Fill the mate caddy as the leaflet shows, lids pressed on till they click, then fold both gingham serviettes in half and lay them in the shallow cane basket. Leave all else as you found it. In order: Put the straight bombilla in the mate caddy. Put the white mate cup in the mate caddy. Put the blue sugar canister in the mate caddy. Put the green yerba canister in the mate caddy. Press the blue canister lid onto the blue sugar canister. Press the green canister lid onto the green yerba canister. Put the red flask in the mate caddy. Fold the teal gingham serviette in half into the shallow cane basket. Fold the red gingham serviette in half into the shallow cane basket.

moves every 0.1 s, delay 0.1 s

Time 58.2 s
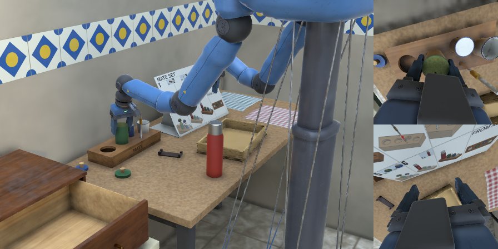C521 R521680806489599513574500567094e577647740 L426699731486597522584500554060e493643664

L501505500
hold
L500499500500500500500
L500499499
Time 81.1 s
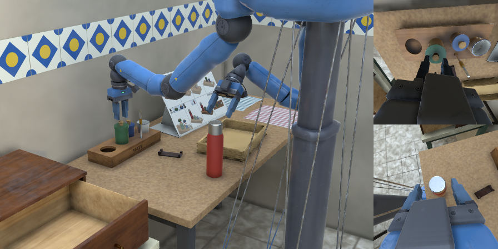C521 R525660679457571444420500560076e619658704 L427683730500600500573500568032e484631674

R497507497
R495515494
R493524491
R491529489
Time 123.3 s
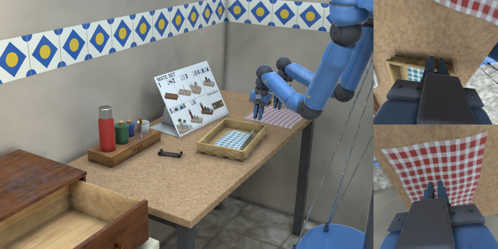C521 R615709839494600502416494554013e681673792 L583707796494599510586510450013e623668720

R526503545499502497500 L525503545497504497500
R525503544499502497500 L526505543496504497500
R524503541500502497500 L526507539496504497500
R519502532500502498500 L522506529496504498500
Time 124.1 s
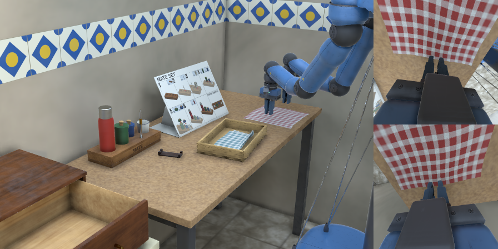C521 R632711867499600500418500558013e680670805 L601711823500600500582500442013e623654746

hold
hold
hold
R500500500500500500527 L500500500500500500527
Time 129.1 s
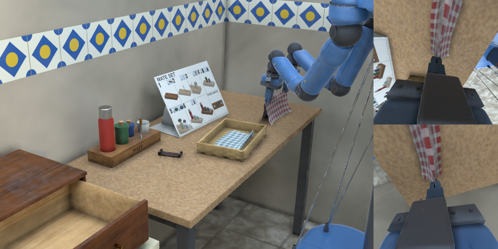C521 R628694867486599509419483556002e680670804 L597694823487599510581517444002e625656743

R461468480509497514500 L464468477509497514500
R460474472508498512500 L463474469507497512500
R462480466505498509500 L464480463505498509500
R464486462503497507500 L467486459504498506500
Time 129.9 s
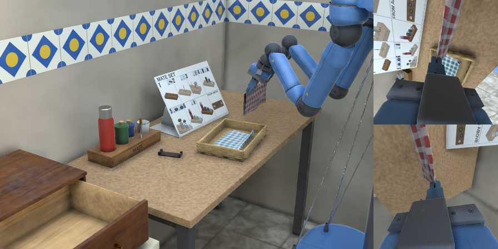C521 R594674838460589524424454545002e673670793 L567673792461589524576546455002e622668719

R470496454500498501500 L473496452500498501500
R470497455500498501500 L473497453500498500500
R469497456500497500500 L472498454500497500500
R468499457 L471499455499497500500
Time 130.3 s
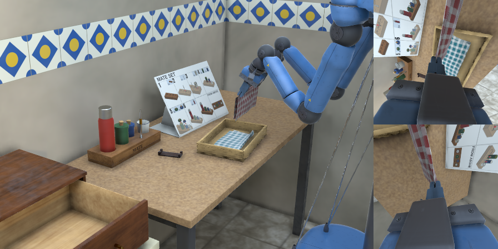C521 R581672818459588523423453543002e665668788 L554672771459588524577547457002e620670710

R467500457499498500500 L470501455499498500500
R466502458499497499500 L469502456499498499500
R465503459499498498500 L469503457499498498500
R465504461499498498500 L468504459499498498500
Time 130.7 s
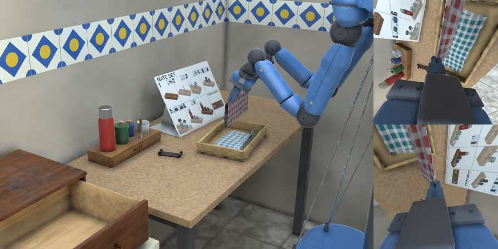C521 R565673799459589521421454541002e654664782 L541672751460589521579546459002e616671704

R467504464499498498500 L469505462498497498500
R474504472499498498500 L476504470
R482503481 L484502480499499499500
R491502491499499500500 L493501490
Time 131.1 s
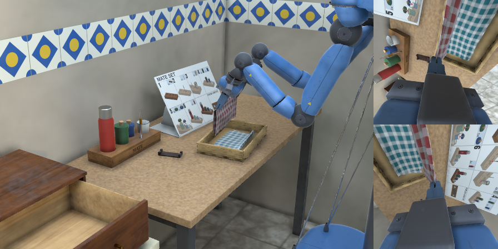C521 R553674785462590519419457539002e646659778 L529674737462590519581543461002e611669702

hold
hold
L500499501
hold
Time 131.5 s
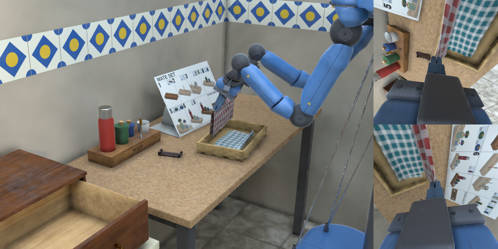C521 R551675783462591518418458539002e644657777 L527675734462591518582542461002e610669701

hold
R497504502 L497505501
R492511504 L492512504
R487520506 L487520507
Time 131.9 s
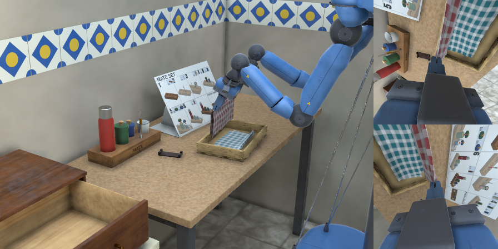C521 R550676783462591518418458539002e644657777 L527676734462591518582542461002e610669701

R485528508 L484528508
R490531505 L489531505
R499530500 L500530500
R509525496 L510525495
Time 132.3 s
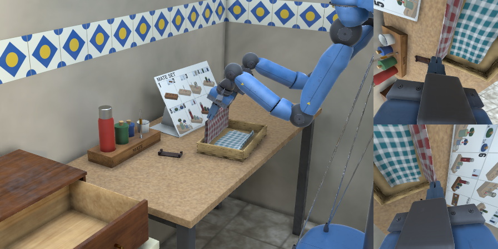C521 R544687786462591518418458539002e644657778 L521687737463591518582542461002e610669701

R518520492 L517520492
R521518490500500500500 L521518490
R521518490 L521518490
R519518491499500498500 L520519491499500498500
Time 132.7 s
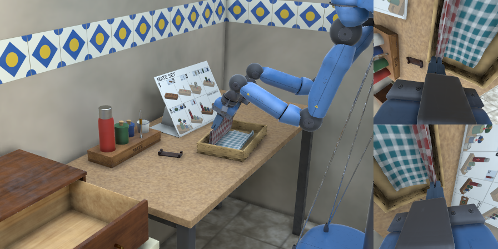C521 R552698782462591518418458539002e653663777 L529698734462591518582542461002e622673696

R519520491499500497500 L519519491498500497500
R519520491499500497500 L519519491498500497500
R520520491498500497500 L520520491499500497500
R520520491498500496500 L520520491499500496500
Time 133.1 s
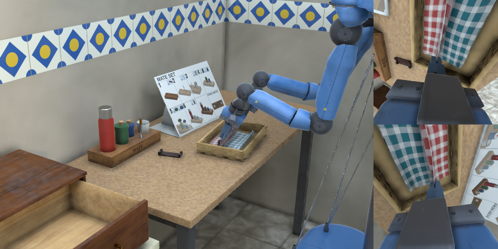C521 R559706779465592517417461540002e658666776 L536706730465592517583539460002e629674694

R520520491498500496500 L519520491498500496500
R518519492498500496500 L518519491498500496500
R515516493498500497500 L516517492498500497500
R510511495499500498500 L510511495499500498500
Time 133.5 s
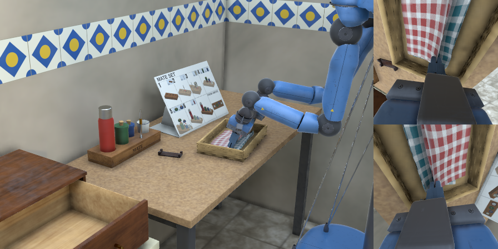C521 R568715775470594514415467541002e664668776 L545715726471594514585533459002e636675691

hold
R501500500
L500500500
L500500500
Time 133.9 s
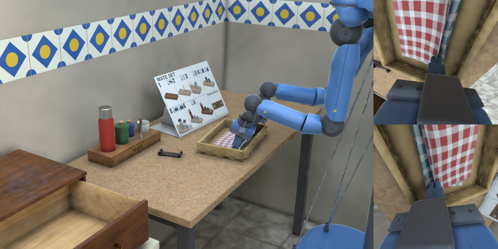C521 R571718773472595513414469541002e666669776 L547718725472595514586531459002e638675691

R500500500500500500511 L500499500500500500511
L500499500
hold
hold
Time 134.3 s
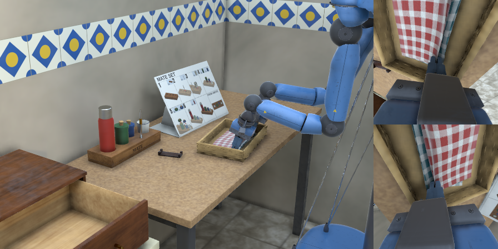C521 R571718773472595513414469541002e666669776 L547718725472595514586531459011e638675691

hold
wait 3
R501499500500500499500
R502499499499500497500 L502499499498500497500
R504498498497500495500 L504498498497500494500
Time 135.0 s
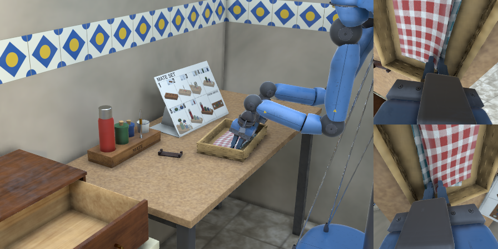C521 R571718773473595513414470541013e666669776 L547718725472595514586531459013e638675691

R506497498496500492500 L506497498496500492500
R507497497496500490500 L507497497496500491500
R507496496495500490500 L507496496495500490500
R507491496496500492500 L507492496496500491500
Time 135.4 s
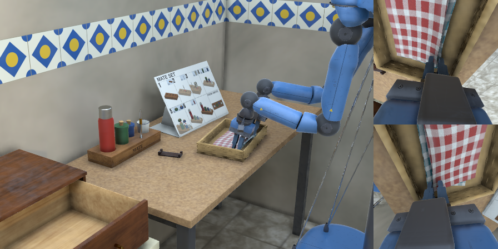C521 R573717772483598508411482542013e662667776 L549717724483598508588519457013e633675692

R505479498500500498500 L505478498499500499500
R502468499503500505500 L503468499502500505500
R502470499503500507500 L502471499503500507500
R501479500502500505500 L501479499503500505500
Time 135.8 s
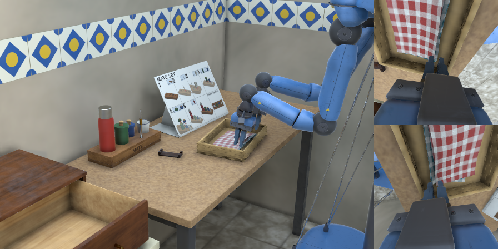C521 R575708771486599507411485543013e661667776 L551708723486599506589515457013e631675693

R500491500501500503500 L500490500
R499498500 L499498501500500501500
hold
hold
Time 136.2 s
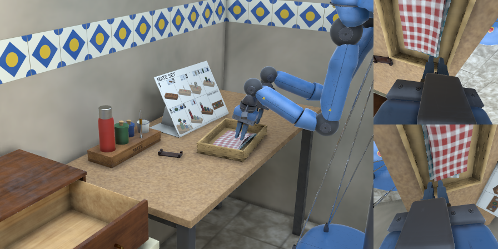C521 R575703771481598509412479542013e663668776 L552703723481598509588521457013e633675692

R500492500500500500540 L504497505503500499540
R501485500500500500540 L508494512506500497540
R500483500500500500540 L513492520510500495540
R500485501500500499540 L516490527513500494540
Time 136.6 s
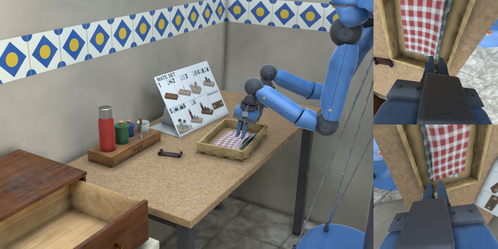C521 R575699771481598508412479542016e662667776 L553701725483598513588521458013e633675692

R500490501500500499540 L518488530514500493540
R500497500500500500540 L518487529514500493540
R500500499500500500534 L514490522511500495540
L509493515507500497540
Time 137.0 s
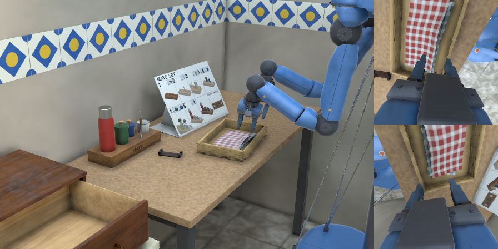C521 R575695771481598508412480542074e660666776 L561697738493594533591520463053e633675692

L505496507504500498534
L502499502
hold
hold
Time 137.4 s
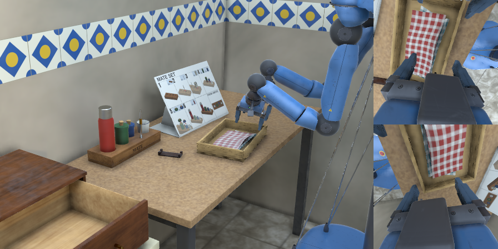C521 R575695771482598508412480542094e660666776 L564695742496592539591519464094e633675692

hold
hold
hold
hold
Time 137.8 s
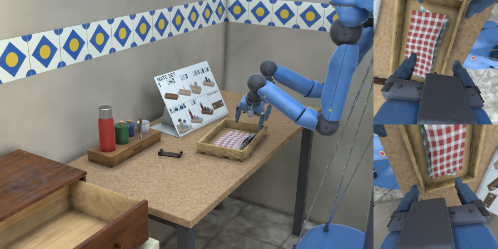C521 R575695771482598508412480542094e660666776 L564695742496592539591519464094e633675692

hold
hold
hold
hold
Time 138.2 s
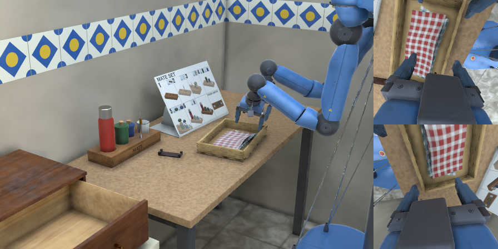C521 R575695771482598508412480542094e660666776 L564695742496592539591519464094e633675692

done
